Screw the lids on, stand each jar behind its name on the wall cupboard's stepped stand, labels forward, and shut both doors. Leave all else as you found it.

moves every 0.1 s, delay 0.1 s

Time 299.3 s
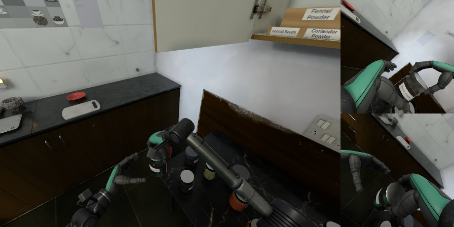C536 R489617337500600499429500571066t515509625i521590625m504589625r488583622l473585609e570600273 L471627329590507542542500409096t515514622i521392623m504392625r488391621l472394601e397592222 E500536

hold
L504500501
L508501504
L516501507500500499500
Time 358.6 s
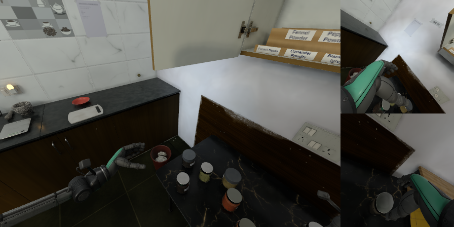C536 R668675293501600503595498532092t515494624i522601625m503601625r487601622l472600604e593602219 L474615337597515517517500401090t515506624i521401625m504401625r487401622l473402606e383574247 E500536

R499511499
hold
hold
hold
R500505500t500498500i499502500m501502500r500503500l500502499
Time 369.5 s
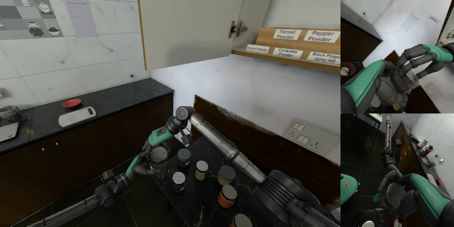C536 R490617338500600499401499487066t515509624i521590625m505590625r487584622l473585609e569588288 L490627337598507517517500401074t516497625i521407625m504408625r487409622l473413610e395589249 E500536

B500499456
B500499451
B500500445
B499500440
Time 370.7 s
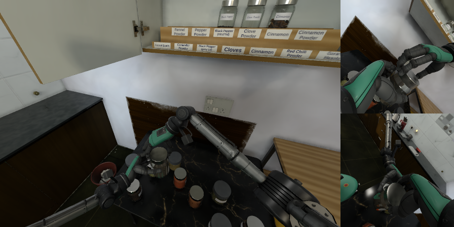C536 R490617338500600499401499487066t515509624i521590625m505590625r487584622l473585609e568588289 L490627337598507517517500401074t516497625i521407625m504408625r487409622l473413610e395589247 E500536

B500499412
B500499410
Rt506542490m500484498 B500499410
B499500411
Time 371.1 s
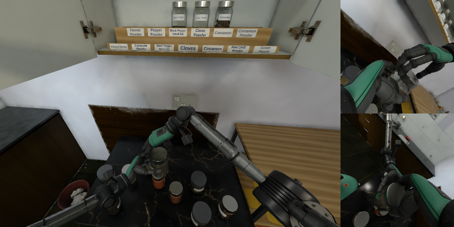C536 R490617338500600499401499487066t515509624i521590625m505590625r487584622l473585609e568588289 L490627337598507517517500401074t516497625i521407625m504408625r487409622l473413610e395589246 E500535

B500500412
Lt501454491m501513499 B500499412
B500499414
B499499416
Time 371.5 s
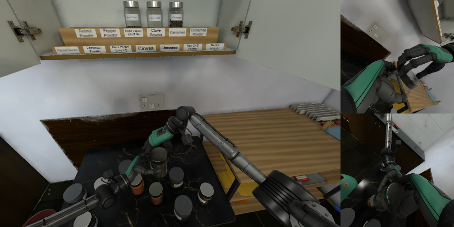C536 R490617338500600499401499487066t516509625i521590625m504590625r487584622l473585609e568588289 L490627337598507517517500401074t515497625i521407625m504408625r487409622l473413610e395589247 E500535

B499499419
B500499422
B500500426
B500500429
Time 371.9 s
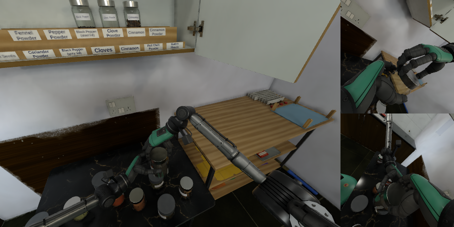C536 R490617338499600499401499486066t516509625i521590625m504589625r487584622l473585609e568588289 L490627337598507517517500401074t515497625i521408625m504408625r487409622l473413610e395589247 E500536

B500500433
B500499438
L501500500 B500499444
B499499449
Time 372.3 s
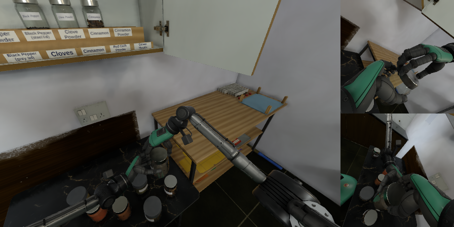C536 R490617338500600499401499486066t516509625i521590625m504589625r487584622l473585609e569588288 L490627337598507517517500401074t515497625i521408625m504408625r487409622l473413610e395589248 E500536

B500500454
B500500460
B500500467
B499500473
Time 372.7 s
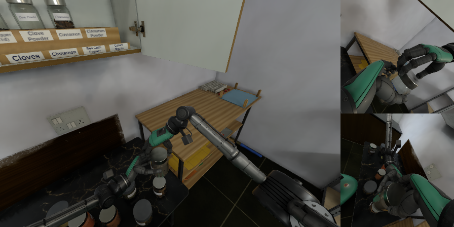C536 R490617338500600499401499486066t516509625i521590625m504589625r487584622l473585609e569588288 L490627337598507517517500401074t515497625i521408625m504408625r487409622l473413610e395589249 E500535

Lt503454491 B500500479
B500500485
B500500492
hold
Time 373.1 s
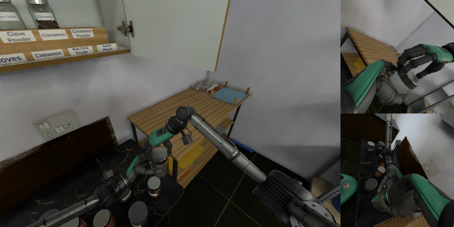C536 R490617338500600499401499486066t516509625i521590625m504589625r487584622l473585609e569588287 L490627337598507517517500401074t515497625i521408625m504408625r487409622l473412610e395589250 E500536

hold
hold
R500499500500500500500t502522497i499486500m500492499 L500500500500500500500
Rt500501500i500499500m500499500
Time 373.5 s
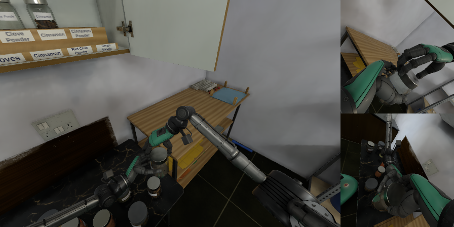C536 R490617338500600499401500486066t516509625i521590625m504589625r487584622l473585609e570588287 L490627337598507516517500401074t515497625i521407625m504408625r487409622l473412610e396589250 E500536

Rt500499500i500501500m500501500r500501500l500501500
Rt500499500i500502500m500502500r500502500
Rt500499500i500502500m500502500r500503500 L500499499
Rt500499500i500503500m500503500r500504500l501501500
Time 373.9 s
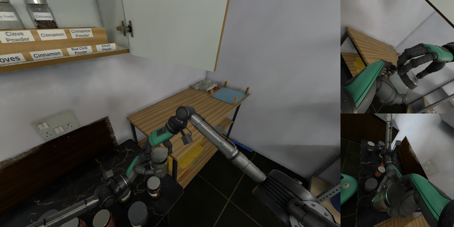C536 R490617338499600499401499486072t516505624i521592625m504591625r487585622l473586609e570588287 L490627337598507516516500401074t515497625i521407625m504408625r487409622l473412610e395589250 E500536

Rt500491499i500507500m500508500r500508500l500506499
Rt500487500i500511500m500513500r500513500l500510497
Rt500490500m500509500l499510496
Rt500497500i500502500m500503500l499507497
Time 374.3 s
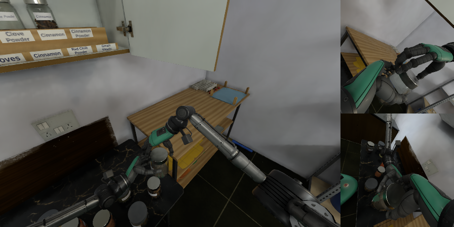C536 R490617338500600499401499486094t515494624i521602625m504602626r487597622l473595607e570588287 L490627337598507517517500401074t515497625i521408625m504408625r487409622l473412610e395589250 E500536

Ri500498501m500498500 L500499500
R500499499i500496501m500496500
Ri500497500
Rt499501500
R500496500
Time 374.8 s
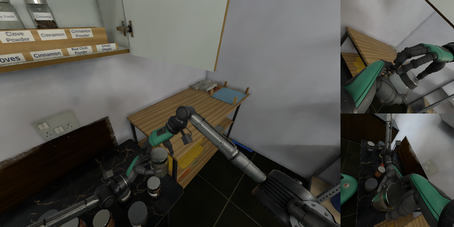C536 R490617338500600499401499487091t516494624i521599626m504600626r487600622l472600605e570588287 L490627337598507517517500401074t515497625i521408625m504408625r487409622l473412609e395589250 E500536

R501490500
R503481502500502501500
R508472507500505501500 L500498500
R515466514501511502500 L497494502500499501500
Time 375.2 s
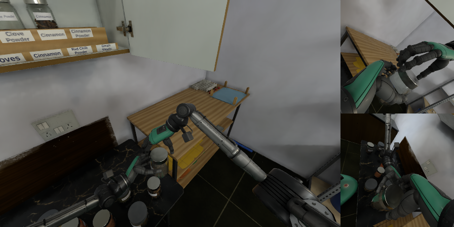C536 R491613338499600499401499487090t515495624i521600625m504600626r487600622l472600605e570587288 L490627337598507517517500401074t515497625i521408625m504408625r487409622l473412609e396589250 E500536

R524465520501518503500 L492487505501497502500
R533473525501525504500 L484478508501495504500
R540487528500530503500 L477468511502492505500
R542505526500533502500 L469458513503489505500
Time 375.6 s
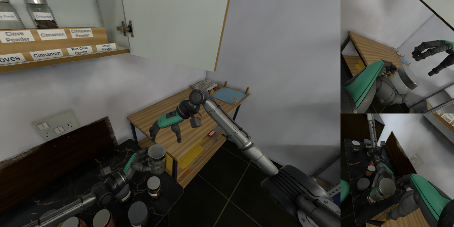C536 R500600346495600501401495511090t515495624i521600625m504600626r487600622l472600605e576585288 L486623339597510520520501402074t515497625i520408625m504408625r487409622l473412609e394588247 E500536

R542522522500534501500 L462452512504487504500
R541537516499534500500 L456449510505486503500
R540548510498534499500 L451450507505485501500
R538555506498533498500 L449451505505484500500
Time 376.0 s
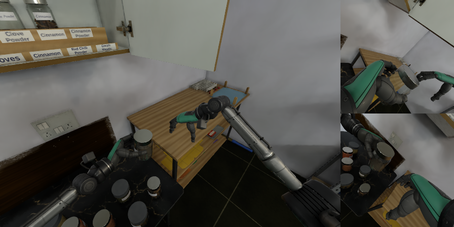C536 R517607356494600502417494556090t515495624i521600625m504600626r487600622l472600605e586589279 L471604345592515537536508407074t515497625i520408625m504408625r487409622l473412609e398594230 E500536

R535560502499532498500 L448452503506484499500
R534562499499531498500 L448453501506483499500
R533563497499530498500 L449453499506483498500t504454491r500507500
R533563494499529498500 L449452498505483497500
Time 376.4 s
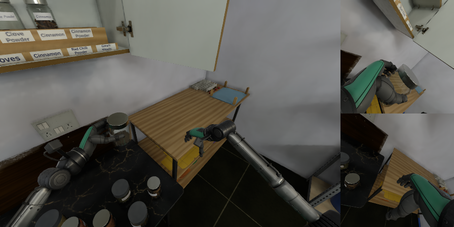C536 R532631358497600501452497587090t515495624i521600625m504600626r487600622l472600605e590597266 L449585348581512558556514418074t515497625i520408625m504408625r487409622l473412609e411602219 E500536

R533564492499528498500 L450452496505483497500
R532562491499526499500 L450452495506482497500
R530559491499525499500 L450453494506482497500
R526551491500522499500 L450452492506482497500
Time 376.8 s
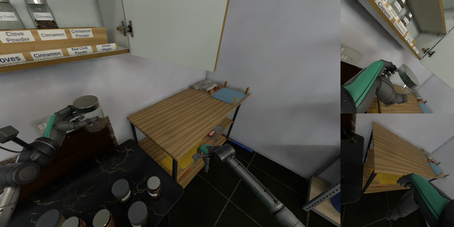C536 R546656355498600500490500599090t515495624i521600625m504600626r487600622l472600605e587603255 L427566347565506576574517435074t516497625i520407625m504408625r487409622l473412609e423607220 E500536

R520541492500518498500 L450452491505482497500e507505527
R514529494500512499500 L451452489505482497500e496501527
R508518496500507499500 L452451487506481497500e495500532
R504509497500504499500 L452451485506481497500e498500539
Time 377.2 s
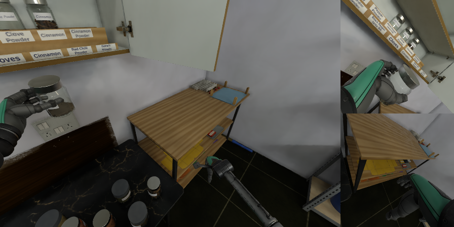C536 R555673352499600500516500599090t515495624i521600625m504600626r487600622l472600605e581607250 L406547343544499590588518457072t516496625i520408625m504408625r487410622l473412609e426610229 E500536

L453451483505481496500e501497549
L454451481505481496500
L455451480505480496500
R500500500 L455451478505480496500
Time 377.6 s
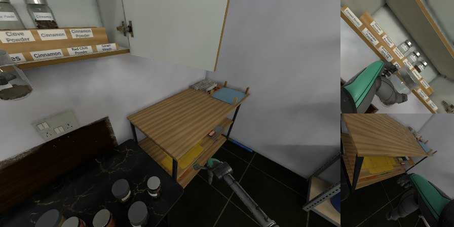C536 R556676352500600500519500598090t515495624i521600625m504600626r487600622l472600605e580608250 L385528337519492598597516483072t516495625i520408625m504408625r487410622l473412609e425608246 E500536

L455451476505480495500t502456491r501507500
L455452475504481495500e472471538
L455453476504481495500e468466532
L454454479504482495500e468463528
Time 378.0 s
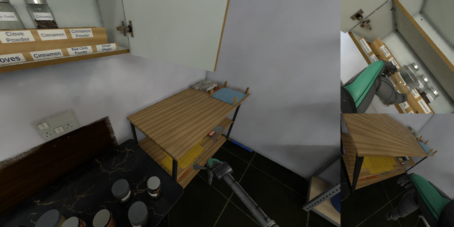C536 R556676352500600500519500598090t515495624i521600625m504600626r487600622l472600605e580608250 L366509327491487599599510510072t516495625i520408625m504408625r487410622l473412609e416599263 E500536

L453457483504483495500e470461524
L453462491503485496500e473462518
L455470502502488497500e477466513
L457478514502492498500
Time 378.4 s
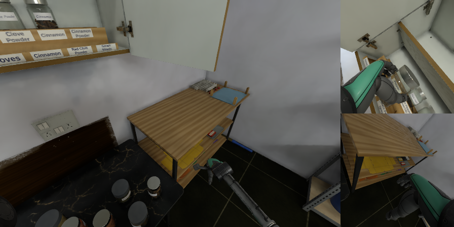C536 R556676352500600500519500598090t515495624i521600625m504600626r487600622l472600605e580608250 L345493321467485593594503534072t516495625i520408625m504408625r487410622l473412609e403584273 E500536

L460487524501495499500
L465493529
L470496529
L477497525
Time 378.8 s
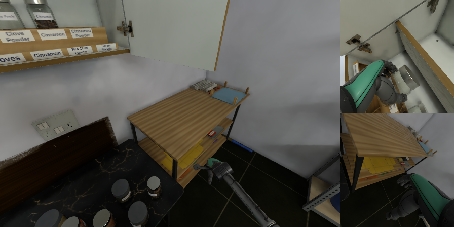C536 R556675352500600500519500598090t515495624i521600625m504600626r487600622l472600605e580608250 L328487328459485590591501541072t516495625i520408625m504408625r487410622l473412609e398573276 E500536

L485498518t501456491
L492498510e497494500
hold
L500498501
